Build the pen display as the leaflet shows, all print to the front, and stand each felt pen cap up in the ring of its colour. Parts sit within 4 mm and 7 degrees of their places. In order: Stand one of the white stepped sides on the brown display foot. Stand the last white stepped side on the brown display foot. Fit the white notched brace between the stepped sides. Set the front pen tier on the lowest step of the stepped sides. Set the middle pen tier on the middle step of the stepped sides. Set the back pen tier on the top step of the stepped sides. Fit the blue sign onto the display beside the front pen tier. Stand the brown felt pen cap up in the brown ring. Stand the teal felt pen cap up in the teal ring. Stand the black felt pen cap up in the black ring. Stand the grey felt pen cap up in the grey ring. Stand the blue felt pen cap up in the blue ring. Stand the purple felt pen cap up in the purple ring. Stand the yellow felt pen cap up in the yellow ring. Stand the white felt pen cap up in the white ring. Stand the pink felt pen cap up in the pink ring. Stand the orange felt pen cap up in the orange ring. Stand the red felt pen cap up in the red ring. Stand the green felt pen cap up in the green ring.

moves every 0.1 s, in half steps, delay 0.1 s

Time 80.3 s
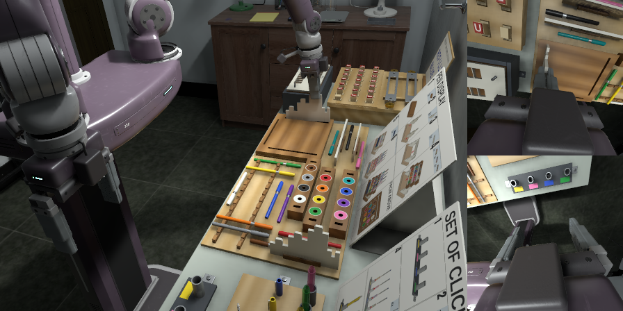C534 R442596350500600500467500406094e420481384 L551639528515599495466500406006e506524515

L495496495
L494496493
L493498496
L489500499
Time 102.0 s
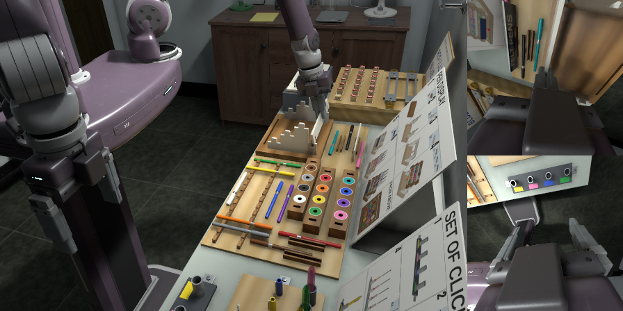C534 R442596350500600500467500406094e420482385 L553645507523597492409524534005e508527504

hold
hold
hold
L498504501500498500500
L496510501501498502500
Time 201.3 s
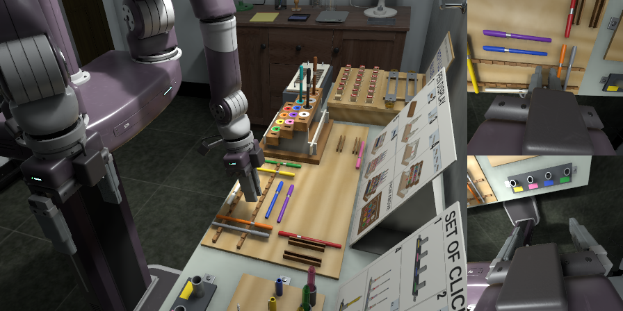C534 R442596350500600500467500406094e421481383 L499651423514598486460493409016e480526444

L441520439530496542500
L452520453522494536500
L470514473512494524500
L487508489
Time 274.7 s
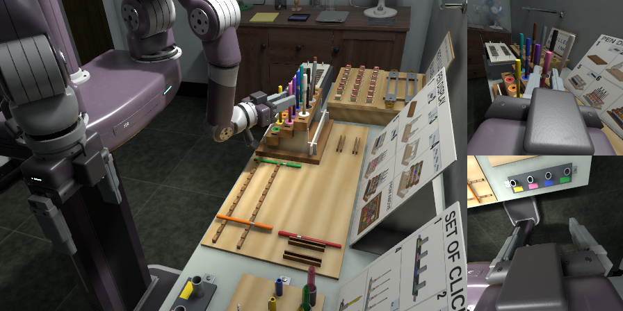C534 R442596350500600500467500406094e420482384 L528621494582500557557499418023e484553457

hold
hold
hold
hold
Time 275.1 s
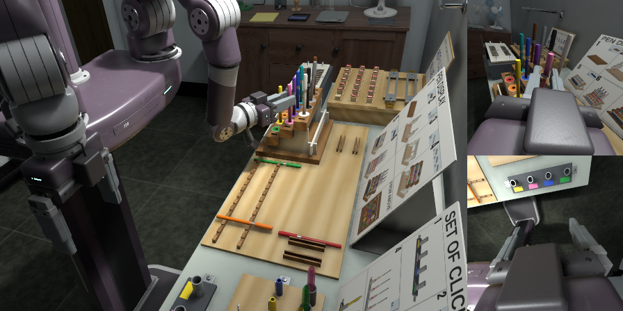C534 R442596350500600500467500406094e420482384 L528621494582500557557499418023e484553457

hold
hold
hold
L483500490
L469502475501504502500
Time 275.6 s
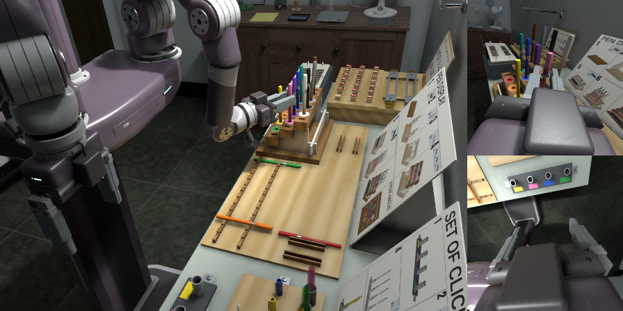C534 R442596350500600500467500406094e420482384 L528621494582500557557499418023e484553457

L476508448508526514500
L490518424518548528493
L496528408521558540500
L495536402519558547500
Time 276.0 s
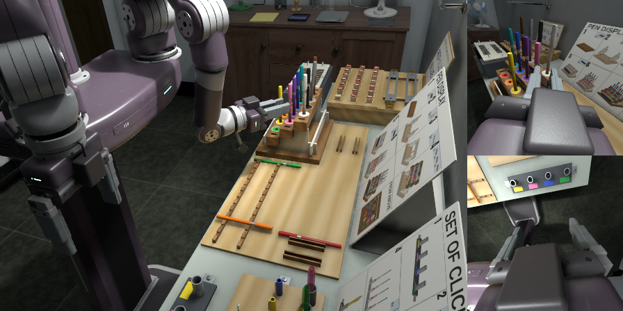C534 R442596350500600500467500406094e420482384 L524623484591506542541509409016e478552451

L490542397514554554500
L483544397510548561500
L477546398501542566500
L472546400493534568500
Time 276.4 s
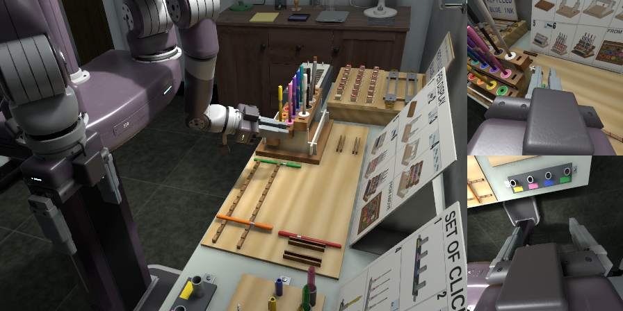C534 R442596350500600500467500406094e420482384 L522631462592539509498527404016e475541448

L464546404487526570500
L459544405486520572500
L451542407484514574500
L446540411487508576500
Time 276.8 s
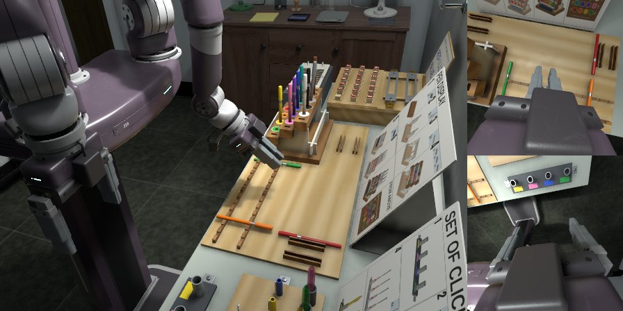C534 R442596350500600500467500406094e420482384 L515642442563577488469511405016e477528450

L440538423498504571500
L439534433510504563500
L445528448517504549500
Re500498500 L451522463520504538500e528514433
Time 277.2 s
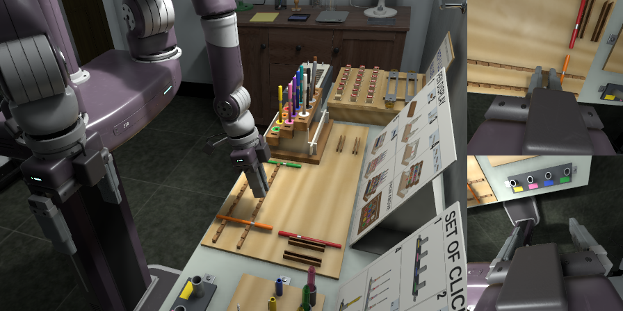C534 R442596350500600500467500406094e420482384 L504650425518597486466493406016e480527446

Re501500502 L455520470521504532500e514520445
L459520478520502528500
L456526483517500526500
L466520490511500520500
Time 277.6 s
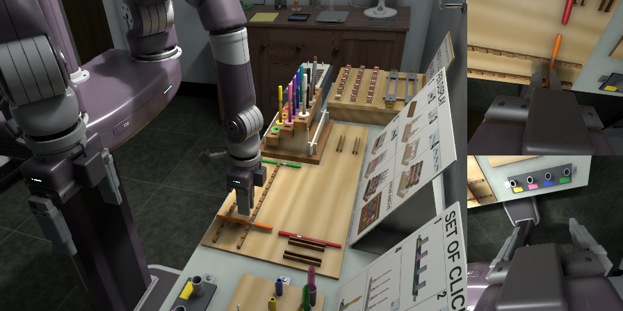C534 R442596349500600500467500406094e420482384 L495655419496600499466498406016e484531434

L485510498
L496500501
hold
hold
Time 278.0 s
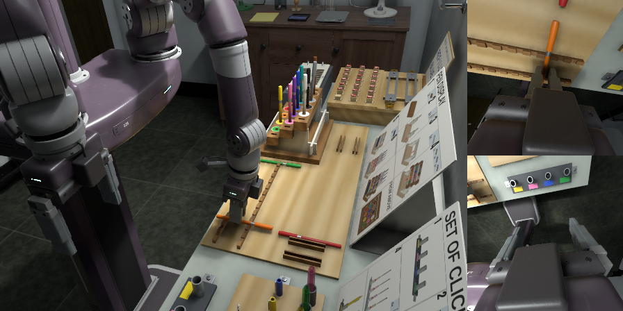C534 R442596350500600500467500406094e420482384 L490658417485599506466501406016e484536431

L501500502
L499510502
L499518504499500502500
L499522504
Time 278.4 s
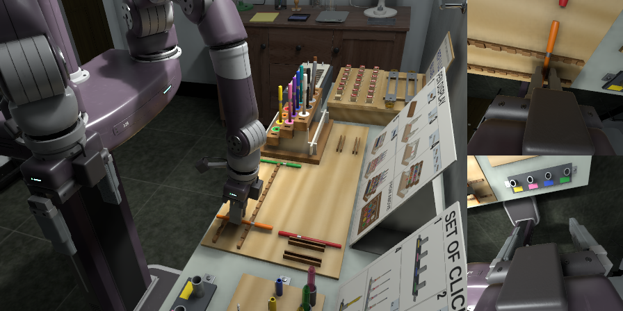C534 R442596350500600501467500406094e420482384 L490660417485599506466500406016e484536431

L499520502
L499514502
L499508502
hold
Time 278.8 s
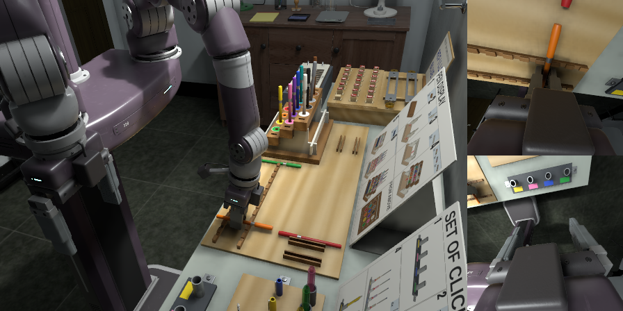C534 R442596350500600500467500406094e420482384 L490664417484599506466500406016e485541431

L499502502500500500484
hold
hold
hold
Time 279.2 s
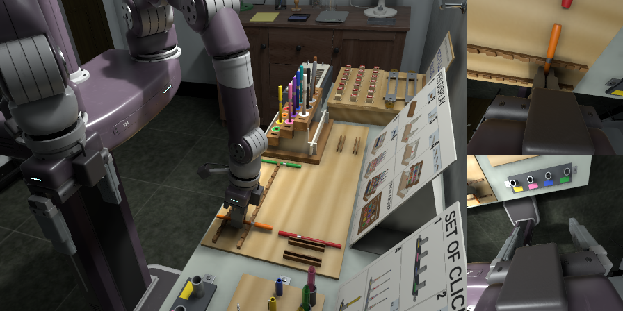C534 R442596350500600500467500406094e420482384 L490664417484599506466500406008e485541431

hold
hold
hold
hold
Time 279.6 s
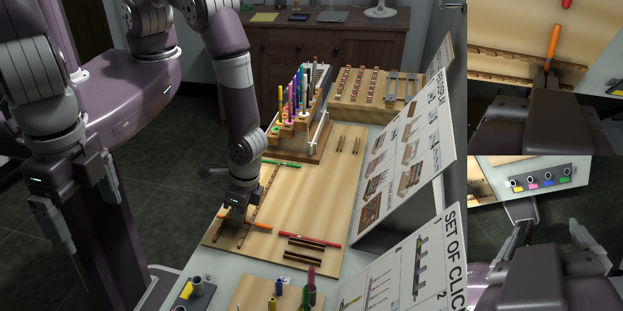C534 R442596350500600500467500406094e420482384 L490664417484599506466500406008e485541431

L503472510
L510440522
L518422545
L521418571500500500500
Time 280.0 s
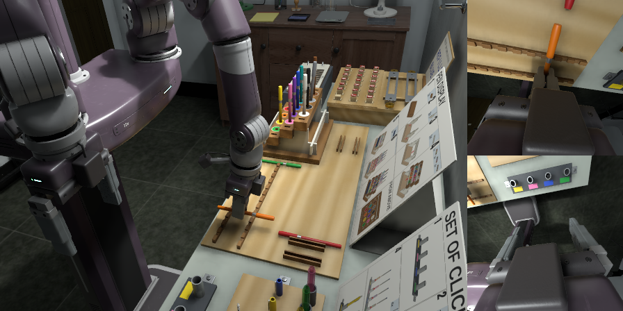C534 R442596349500600501467500406094e420482384 L491656420485599505466499406008e485535433

L520422586
L518428591
L514436592
L510442593
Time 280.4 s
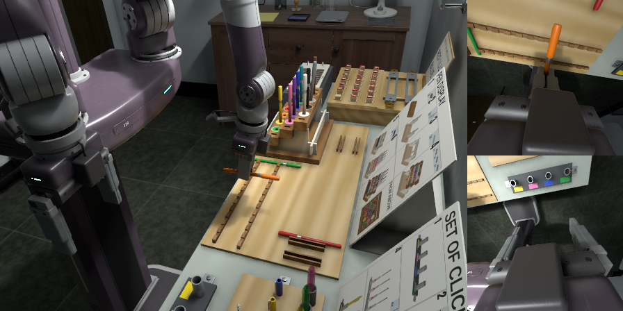C534 R442596350500600501467500406094e420482384 L496640437485599504466498406008e488518446

L505450592
L503458590502498499500
L504464586501490498500
L502470580500480494500
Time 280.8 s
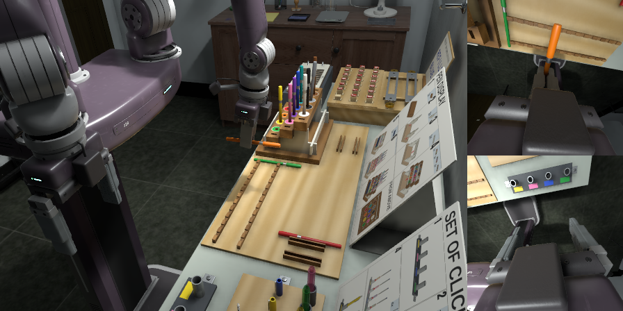C534 R442596350500600501467500406094e420482384 L497630455485599504467498406008e489507461

L501476576499476490500
L503478574499476488500
L504482571498476486500
L504484571499476482500
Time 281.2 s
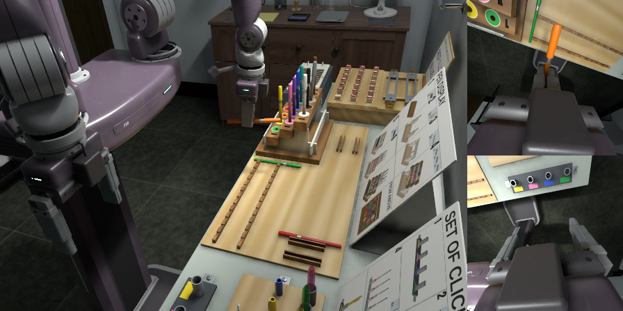C534 R442596350500600501467500406094e420482384 L498625471492600500483498401008e487501474

L506488569501478479500
Re500498500 L508490568500478477500e468490550
Re500496500 L509494566500478475500e457498549
L507496566499480473500e470498543
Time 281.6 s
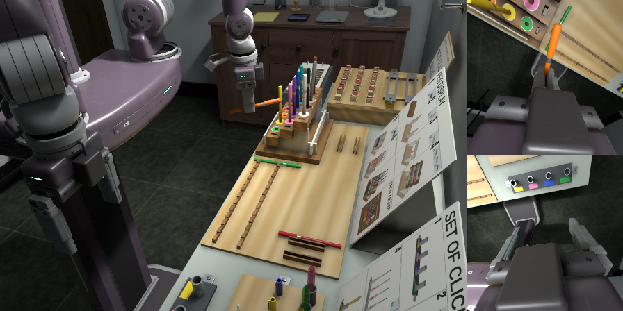C534 R442596350500600501467500406094e420482384 L500623484507600499500499400008e482497485

L509498564501480473500e497500542
L512498561501480473500
L514500554498480476500
L512502544494480479500
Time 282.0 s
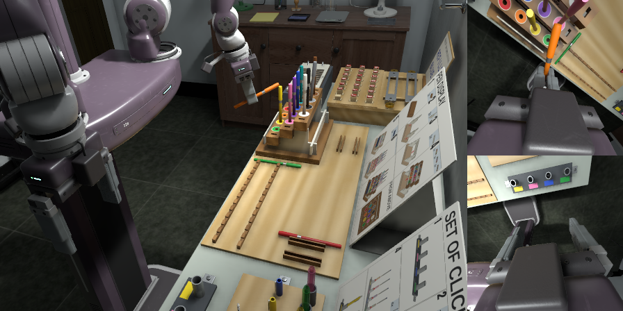C534 R442596350500600500467500406094e420481384 L502622495524597501512498401008e478498494

L511502541494480479500
L513502540496482476500
L517504541495486474500
L521506542497488472500
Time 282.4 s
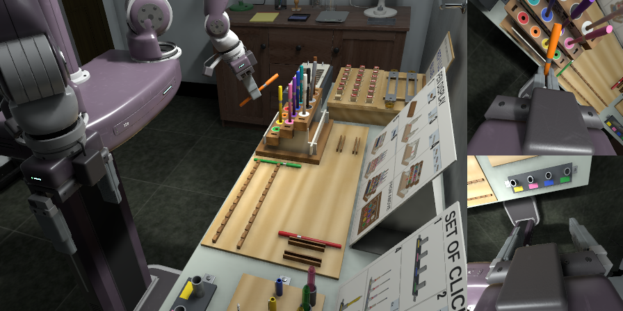C534 R442596350500600500467500406094e420481384 L505623505541591501526489404008e478501502

L526508543500490469500
L532510543503494464500
L544514542508500459500
L554518540512508451500
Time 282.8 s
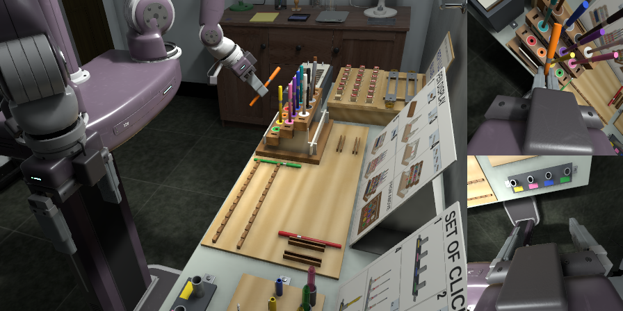C534 R442596350500600500467500406094e420481384 L511625514562579504527483405008e479509513

L565522528515520446500
L570522515514530445500
L565520502513534453500
L552516493510530466500
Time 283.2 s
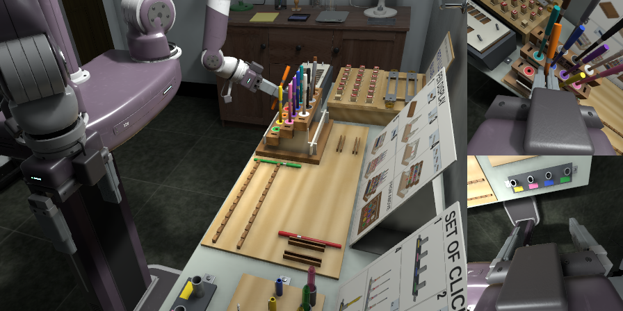C534 R442596350500600500467500406094e420481384 L525630519587550498506486401008e481530525

L531510492506518482500
hold
hold
hold
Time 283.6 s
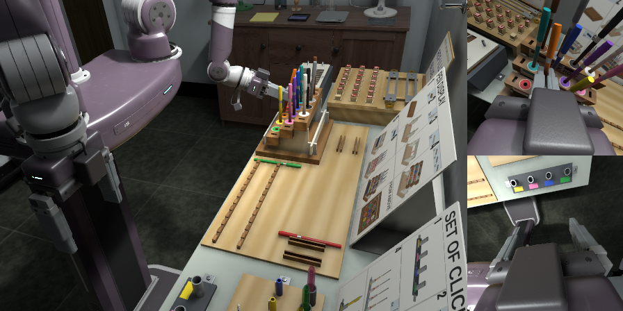C534 R442596350500600500467500406094e420481384 L531632518591540490494489401008e482540528

hold
hold
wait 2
L501498498499500498500
hold
